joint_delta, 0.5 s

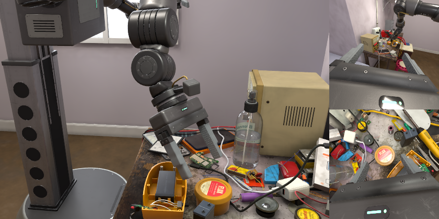R joints 102 5 126 100 37 -29 26, 546 -601 88, 49 -35 -80, -59 -81 0, 90. L joints 36 55 -30 142 -32 -3 -108, 418 110 325, 33 -94 -7, -93 -31 -17, 110. Torso joints 674. Camera 538 -1134 412, -11 92 -38, 99 12 0

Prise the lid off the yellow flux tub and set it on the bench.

R450525517401463525556498
